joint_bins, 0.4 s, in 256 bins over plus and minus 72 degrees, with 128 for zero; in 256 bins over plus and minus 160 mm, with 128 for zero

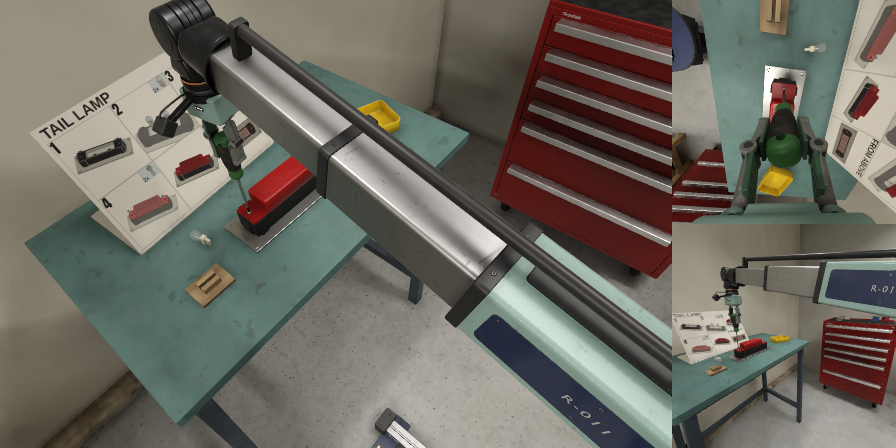R joints 3 101 181 181 0 -101 77, 857 -45 222, 0 0 -100, 99 17 0, 32. Torso joints 667. Base. Camera 298 238 733, 46 -43 -78, -74 -67 -7

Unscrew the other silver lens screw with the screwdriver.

128 128 128 128 128 128 167 49 128 128 128 128
